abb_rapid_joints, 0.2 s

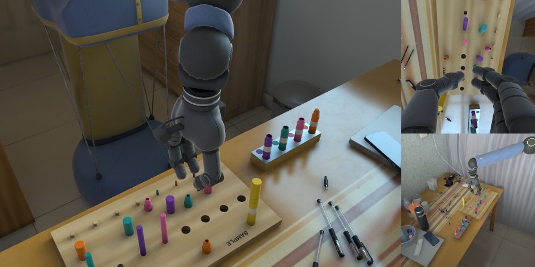R joints 118 16 -135 71 -68 39 -42, 932 -194 162, -9 -3 -100, -100 -4 9, 16, tips 0 -20 177, 15 19 178, -15 18 178. Torso joints 551. Base. Camera 1369 -461 686, -65 42 -64, 54 84 0
MoveAbsJ [117.9,15.8,-135.3,71.4,-68.0,39.3,-41.9], vmax, fine, tool0;
g_MoveTo 15.7;
Set_thumb [0.0,-19.6,176.7];
Set_index [15.2,18.9,178.2];
Set_middle [-15.2,18.3,177.8];
Set_torso [551.5];
Set_base [0.0,0.0,0.0];

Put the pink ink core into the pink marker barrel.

MoveAbsJ [116.6,18.4,-134.9,69.5,-70.3,37.6,-46.7], vmax, fine, tool0;
g_MoveTo 16.0;
Set_thumb [0.0,-19.5,176.8];
Set_index [15.2,19.6,178.3];
Set_middle [-15.2,18.0,178.1];
Set_torso [550.4];
Set_base [0.1,0.0,0.0];
